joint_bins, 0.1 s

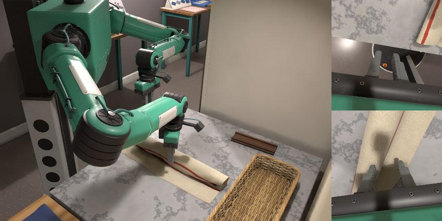R joints 77 63 -101 127 -110 75 -107, 422 -275 65, 0 1 -100, -10 -99 -1, 43. L joints 71 15 -92 128 70 -96 78, 319 -15 118, 2 1 -100, -58 -82 -2, 22. Torso joints 664. Camera 399 -1082 726, 0 86 -51, 100 2 3

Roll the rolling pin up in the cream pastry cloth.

127 134 127 131 127 127 125 99 129 139 130 134 130 129 123 52 128
